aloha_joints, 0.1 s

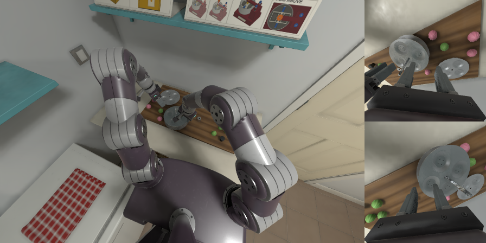R joints -42 27 28 83 -3 26 64, 427 134 134, 21 16 -97, 31 93 22, 40. L joints 26 22 17 98 26 44 -87, 457 305 193, 17 -26 -95, 67 74 -8, 50. Torso joints 784. Base. Head 18 57. Camera 9 23 767, 51 16 -84, 30 -95 0
[0.453, 0.378, 0.293, 1.708, 0.461, 0.773, -1.514, 0.53, -0.733, 0.478, 0.494, 1.444, -0.055, 0.461, 1.116, 0.42, 0.784, 0.000, 0.000, 0.000, 0.307, 1.000]

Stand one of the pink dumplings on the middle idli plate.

[0.482, 0.416, 0.328, 1.690, 0.472, 0.756, -1.722, 0.53, -0.732, 0.479, 0.494, 1.443, -0.055, 0.463, 1.115, 0.42, 0.784, 0.000, 0.000, 0.000, 0.307, 1.000]
